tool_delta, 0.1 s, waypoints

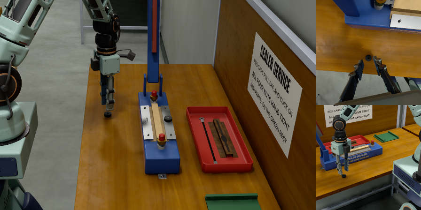R -142 747 1408, 0 100 0, 43 0 -90, 36. Base. Camera 806, 2 47 88, 100 -4 0

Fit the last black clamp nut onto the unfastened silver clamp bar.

R500501504500500496500 B501500500
